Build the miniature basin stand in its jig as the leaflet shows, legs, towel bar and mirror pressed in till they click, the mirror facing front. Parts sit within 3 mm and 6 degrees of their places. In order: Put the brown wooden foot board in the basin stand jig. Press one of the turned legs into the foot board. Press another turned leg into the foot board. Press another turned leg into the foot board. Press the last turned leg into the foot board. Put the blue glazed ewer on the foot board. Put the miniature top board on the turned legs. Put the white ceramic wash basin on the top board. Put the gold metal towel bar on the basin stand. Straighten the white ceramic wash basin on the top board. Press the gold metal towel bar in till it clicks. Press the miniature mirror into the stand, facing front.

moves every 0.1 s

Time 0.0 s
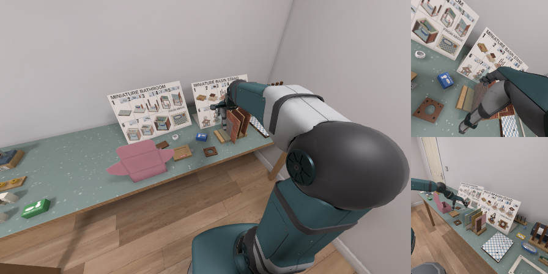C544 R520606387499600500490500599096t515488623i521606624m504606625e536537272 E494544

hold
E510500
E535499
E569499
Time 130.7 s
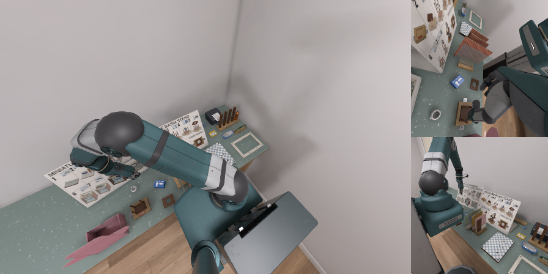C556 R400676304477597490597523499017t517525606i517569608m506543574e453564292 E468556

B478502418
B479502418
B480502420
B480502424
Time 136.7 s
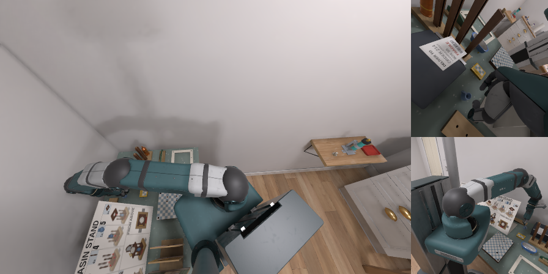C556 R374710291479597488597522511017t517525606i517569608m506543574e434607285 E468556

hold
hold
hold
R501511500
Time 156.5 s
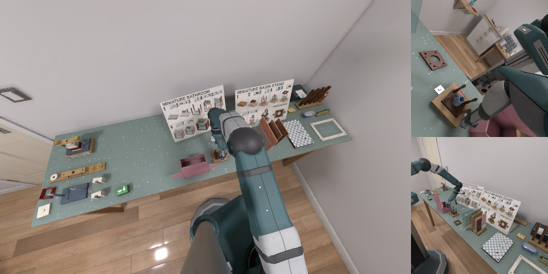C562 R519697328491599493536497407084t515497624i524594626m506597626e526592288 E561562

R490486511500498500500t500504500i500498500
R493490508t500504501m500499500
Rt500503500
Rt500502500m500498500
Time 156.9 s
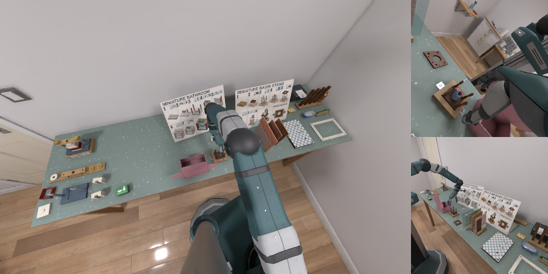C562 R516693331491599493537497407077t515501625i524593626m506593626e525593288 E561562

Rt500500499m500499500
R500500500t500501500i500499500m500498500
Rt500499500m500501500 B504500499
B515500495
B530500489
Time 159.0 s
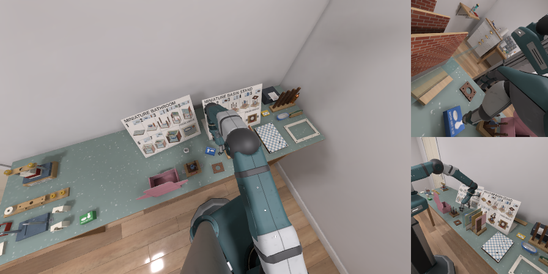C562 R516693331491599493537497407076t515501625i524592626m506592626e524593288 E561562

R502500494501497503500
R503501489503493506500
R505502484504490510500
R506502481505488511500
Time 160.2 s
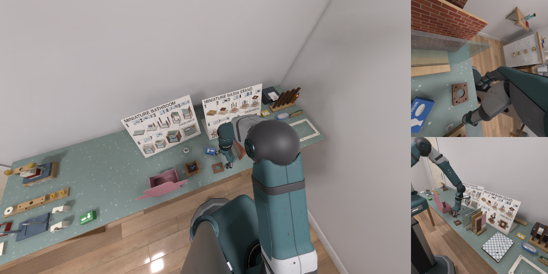C562 R521696309455589498572535440076t515501625i524592626m506592626e531565276 E561562

R505503479507484508500
R505503479507484507500
R505503479507484507500
R505503480507484506500
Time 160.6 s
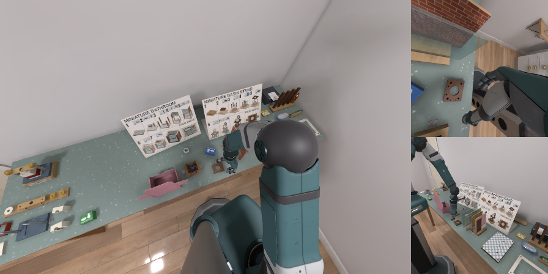C562 R523697300446584496579549463076t515501625i524592626m506592626e534559272 E561562

R504503482507484505500
R503503483507483505500
R503503485508483504500
R503503486508483504500
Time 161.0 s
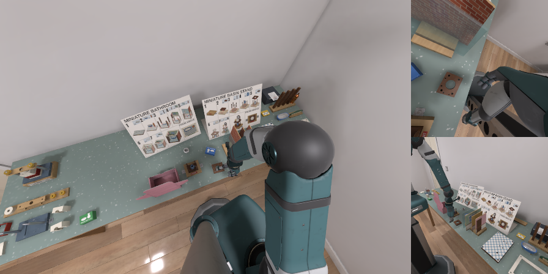C562 R524699293441581491581558489076t515501625i524592626m506592626e536556269 E561562

R502504488508483503500
R502503490508483502500
R502503492508483502500
R501503493508483501500
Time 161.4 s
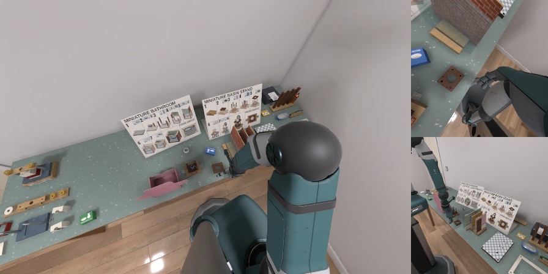C562 R525700289441580485578560516076t515501625i524592626m506592626e537555268 E561562

R500503494508483501500
R500503495508483500500
R500503497508483500500
R499503498508483499500
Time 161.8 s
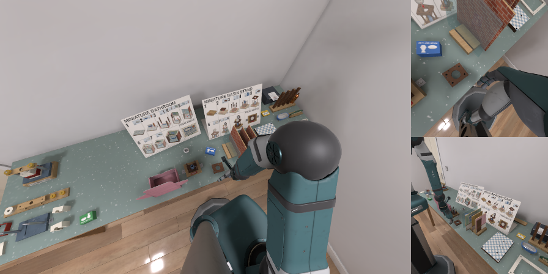C562 R525701286446582480570557542076t515501625i524592626m506592626e537555269 E561562

R498503500508483499500
R498503500508483498500
R498503502508483498500
R497503503508483498500
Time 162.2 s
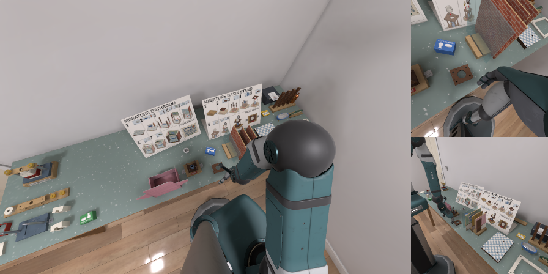C562 R525703287453585477558549565076t515501625i524592626m506592626e536557270 E561562

R497503504508483497500
R497503505508483497500
R496503507508483496500
R495503508508483496500
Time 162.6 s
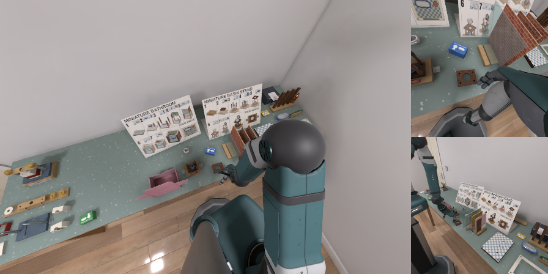C562 R524704289463590477541538583076t515501625i524592626m506592626e535559272 E561562

R495503508508484496500
R495503509508484496500
R495504511509484495500
R494504512509484495500
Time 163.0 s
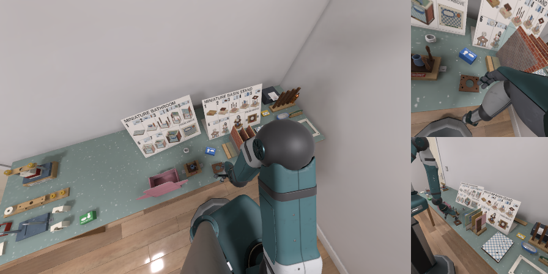C562 R523706293474594479524527593076t515501625i524592626m506592626e533561274 E561562

R494503513509484494500
R494503513508484494500
R493503514508484494500
R493504515509485494500
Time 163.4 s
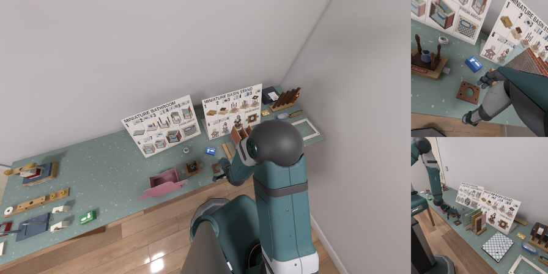C562 R521707299488598488500512599076t515501625i524592626m506592626e531564276 E561562

R493504515509485494500
R494503515509486494500
R495502511507489495500
R496502507504493497500
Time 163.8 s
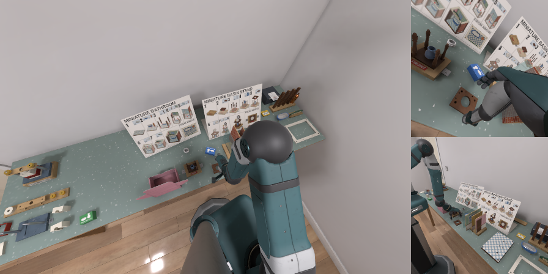C562 R519709306498600498481502598076t515501625i524592626m506592626e529568278 E561562

R498501504502496498500
hold
R500500500
hold
hold
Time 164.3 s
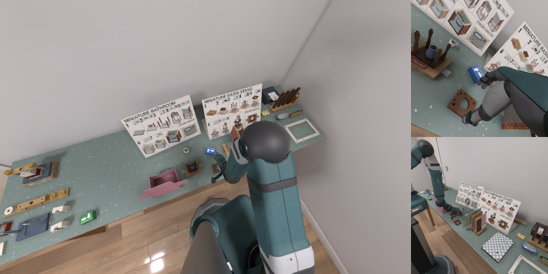C562 R518709307500600500478500597076t515501625i524592626m506592626e528568278 E561562

R501512500500501500500
R502523500
R502528501
R501526501
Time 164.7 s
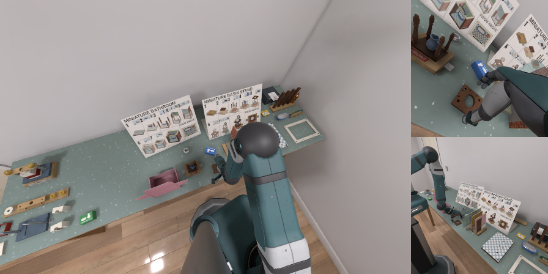C562 R519719307500600499478501598076t515501625i524592626m506592626e528576282 E561562

R500521500
R500515500
hold
R500502500
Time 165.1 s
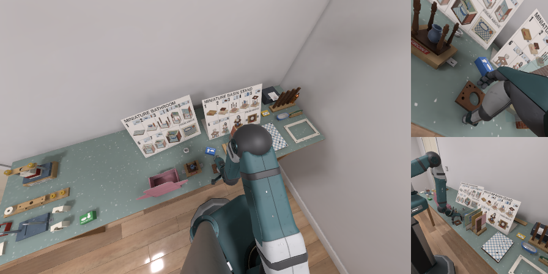C562 R519723307500600500478500598076t515501625i524592626m506592625e527583285 E561562

R500502499t500504500i500496500m500495500
hold
Ri500496500m500495500
Rt500504500i500496500m500495501
Rt500504500i500496500m500495501
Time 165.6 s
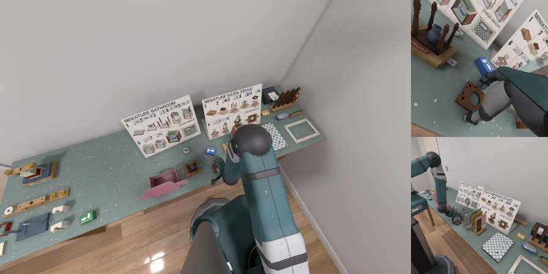C562 R519723308500600500478500598069t515504625i524587626m506589625e527583286 E561562

Rt500504500i500496500m500495500
Rt500504500i500496500m500495500
Rt500504500i500496500m500495500
Rt500504500i500496500m500495500
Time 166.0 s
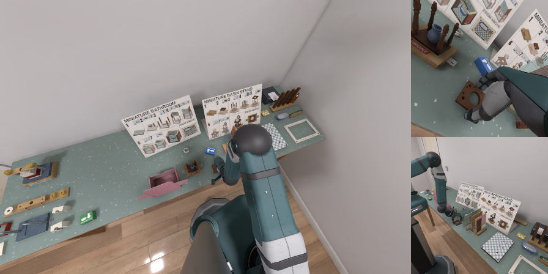C562 R519723308500600500478500598061t515508625i524583626m506585625e527583285 E561562

Rt500504500i500495500m500495500
Rt500504500m500495500
Rt500499500m500495500
Rt500503500i500499500m500499500
Rt500509500i500496500m500497500
Rt501516499i500494499m500495499
Rt501517498i499492499m500493498
Rt501517498i499491499m500491498
hold
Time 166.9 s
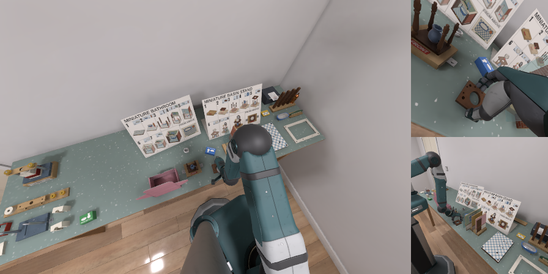C562 R519723307500600500478500598055t515511624i523581625m506581625e527583285 E561562

hold
R496491501500499500500
R490479502500498500500
R481467503500495500500
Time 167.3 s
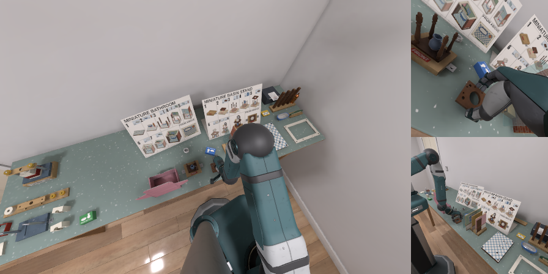C562 R516718308500600500476500597055t515511624i523581625m506581625e526579283 E561562

R474461504500493500500
R471459505500493500500
R472462505500494500500
R477471503500495500500
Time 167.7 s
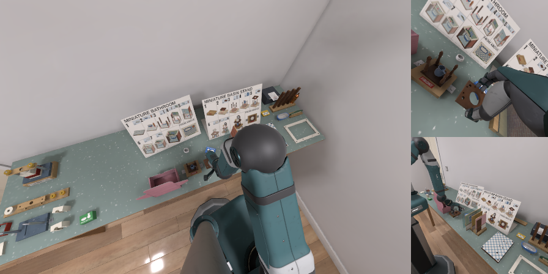C562 R505701310500600501467499594055t515511624i523580625m506581625e522563273 E561562

R483480502500497500500
R491489501500498500500
hold
hold
hold
